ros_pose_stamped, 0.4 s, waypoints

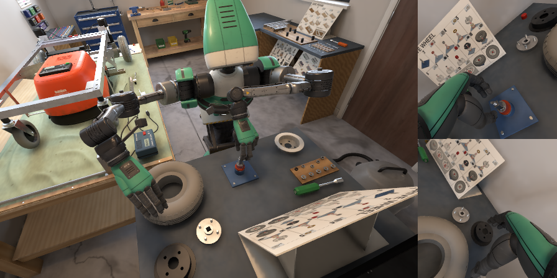R 629 -360 199, 0 0 -100, 79 61 0, 96, tips 15 -12 123, 21 106 124, 4 106 125, -13 107 122, -28 104 102. L 469 -40 124, 0 -1 -100, -99 -16 0, 36, tips 15 -21 124, 24 -72 125, 7 -72 125, -10 -40 66, -21 -39 60. Base. Camera 959 -212 690, -72 8 -69, 17 98 -7
right_pose: {position: {x: 0.6291, y: -0.3603, z: 0.1989}, orientation: {x: -0.443, y: -0.897, z: -0.002, w: 0.001}}
right_gripper: {position: 0.0960}
right_thumb: {thumb_x: 0.0149, thumb_y: -0.0120, thumb_z: 0.1231}
right_index: {index_x: 0.0211, index_y: 0.1057, index_z: 0.1242}
right_middle: {middle_x: 0.0039, middle_y: 0.1063, middle_z: 0.1253}
right_ring: {ring_x: -0.0125, ring_y: 0.1067, ring_z: 0.1216}
right_little: {little_x: -0.0281, little_y: 0.1044, little_z: 0.1022}
left_pose: {position: {x: 0.4694, y: -0.0398, z: 0.1236}, orientation: {x: 0.763, y: -0.646, z: 0.005, w: 0.003}}
left_gripper: {position: 0.0360}
left_thumb: {thumb_x: 0.0149, thumb_y: -0.0213, thumb_z: 0.1244}
left_index: {index_x: 0.0243, index_y: -0.0724, index_z: 0.1252}
left_middle: {middle_x: 0.0065, middle_y: -0.0723, middle_z: 0.1251}
left_ring: {ring_x: -0.0101, ring_y: -0.0399, ring_z: 0.0658}
left_little: {little_x: -0.0210, little_y: -0.0387, little_z: 0.0598}
base: {forward: 0.0000, left: 0.0000, turn_left: 0.000}

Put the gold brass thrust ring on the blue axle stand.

right_pose: {position: {x: 0.6293, y: -0.3603, z: 0.1982}, orientation: {x: -0.443, y: -0.896, z: -0.002, w: 0.001}}
left_pose: {position: {x: 0.4695, y: -0.0397, z: 0.1306}, orientation: {x: 0.763, y: -0.646, z: 0.005, w: 0.003}}
left_thumb: {thumb_x: 0.0148, thumb_y: -0.0213, thumb_z: 0.1244}
left_index: {index_x: 0.0233, index_y: -0.0724, index_z: 0.1252}
left_middle: {middle_x: 0.0065, middle_y: -0.0726, middle_z: 0.1251}
left_ring: {ring_x: -0.0102, ring_y: -0.0400, ring_z: 0.0657}
left_little: {little_x: -0.0205, little_y: -0.0387, little_z: 0.0597}
base: {forward: -0.0002, left: 0.0000, turn_left: 0.000}
